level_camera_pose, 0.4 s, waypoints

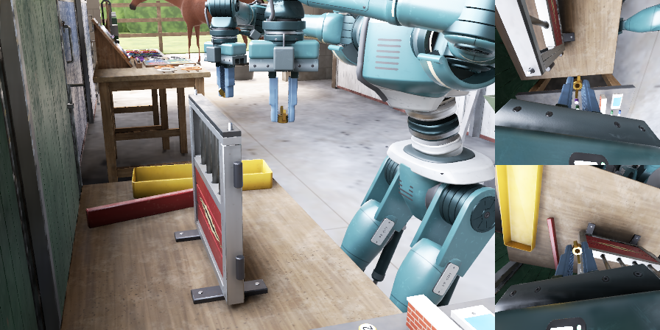R -57 206 1259, 0 100 1, 66 1 -75, 17. L 57 176 839, -1 100 -1, 100 1 -6, 17. Base. Camera 552, 0 30 95, 100 1 0
R486551565500600501566501425017 L514544460499600499600501494017 B500500500

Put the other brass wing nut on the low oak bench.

R487584570500600501593500462000 L518574457500600499587500451000
